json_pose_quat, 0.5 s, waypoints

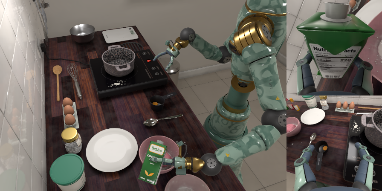R 355 153 183, 41 71 -57, 87 -50 0, 76, tips 0 -44 96, 0 44 97. L 190 570 120, 94 32 -11, 5 -44 -90, 48, tips 0 28 96, 0 -31 97. Camera 44 940 773, 33 -65 -68, -89 -45 0
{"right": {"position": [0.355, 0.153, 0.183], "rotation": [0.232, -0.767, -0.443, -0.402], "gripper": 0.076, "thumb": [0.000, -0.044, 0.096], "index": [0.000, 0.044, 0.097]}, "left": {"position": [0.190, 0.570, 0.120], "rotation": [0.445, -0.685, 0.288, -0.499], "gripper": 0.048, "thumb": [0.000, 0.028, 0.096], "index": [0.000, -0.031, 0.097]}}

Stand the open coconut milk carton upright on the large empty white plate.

{"left": {"position": [0.205, 0.559, 0.140], "rotation": [0.338, -0.746, 0.167, -0.550], "gripper": 0.033, "thumb": [0.000, 0.005, 0.090], "index": [0.000, 0.004, 0.086]}}
